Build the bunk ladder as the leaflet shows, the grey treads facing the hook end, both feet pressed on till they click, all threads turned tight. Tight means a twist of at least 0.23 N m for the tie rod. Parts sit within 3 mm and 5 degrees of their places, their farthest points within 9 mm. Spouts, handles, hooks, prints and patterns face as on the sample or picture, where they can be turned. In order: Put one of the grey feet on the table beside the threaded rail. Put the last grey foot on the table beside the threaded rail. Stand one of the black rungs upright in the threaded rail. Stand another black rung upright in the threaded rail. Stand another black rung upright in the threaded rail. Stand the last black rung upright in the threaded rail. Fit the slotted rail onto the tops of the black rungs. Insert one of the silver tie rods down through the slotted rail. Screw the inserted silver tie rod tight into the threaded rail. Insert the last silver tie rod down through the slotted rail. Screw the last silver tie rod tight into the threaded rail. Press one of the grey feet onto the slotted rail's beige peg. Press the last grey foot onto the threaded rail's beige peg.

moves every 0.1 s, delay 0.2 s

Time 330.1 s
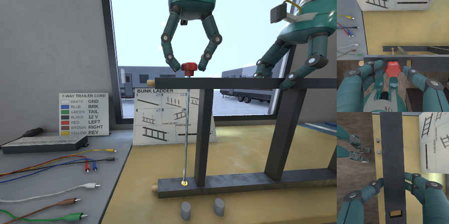C515 R564501321475596509491488599036t500475645i512528646m488527646e625456258 L510492317499600501600501503036t500527646i512473647m488474647e444438283 E500514

L500500500500504501500t500501500i500505500m500506500
L499500500500503500500t500501500i500505500m500506500
L499500500500506500500i500505500m500506500
L500500500500524500500i500505500m500501500
L500500500500543500500i500505500
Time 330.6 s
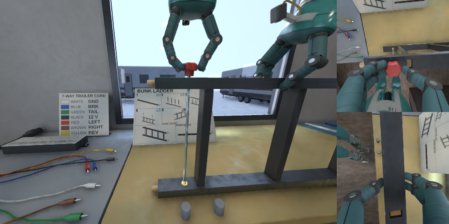C515 R564501321475596509491488599036t500475645i512528646m488527646e625456258 L510492317498600501600502495030t500528646i512480647m488481647e444439283 E500514

L500500500500552500500t500497499i500502499m500503499e499507503
L501501500500554500500t500492498i500506498m500508498
R500498500 L501501500500554501500t500487496i500509496m500511496
L501500499500554501500t500487496i500511496m500512496e501506503
L500500499500553500500i500512496
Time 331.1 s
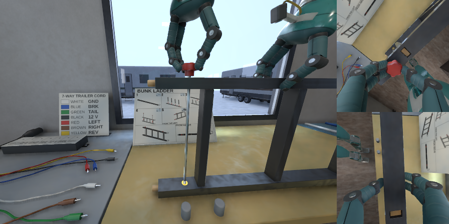C515 R564501321475596509491488599036t500475645i512528646m488527646e625456258 L510492317498600501557502418025t500525645i512481647m488483647e444443285 E500514

L500499499500554500500
L500499499500554500500e501505501
L500500499500554501500
L499500499500554501500
L499500499500554501500
